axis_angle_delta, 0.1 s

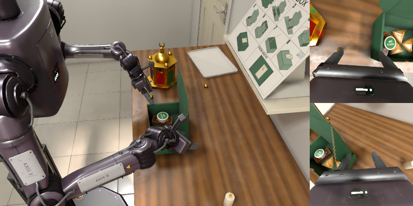R 543 -40 1014, 61 45 -66, 59 -81 -1, 66. L 415 325 939, 43 -16 -89, 0 -98 18, 110. Base. Camera 393 -678 1796, 3 74 -67, 100 -8 -4

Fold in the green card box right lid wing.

right position: -0.2 1.3 0.2; rotation: 0.12 -0.06 0.99 7.9; gripper: 6.6
left position: -0.2 0.0 -0.6; rotation: 0.90 0.42 -0.13 1.5
base: 0.0 0.0 0.0
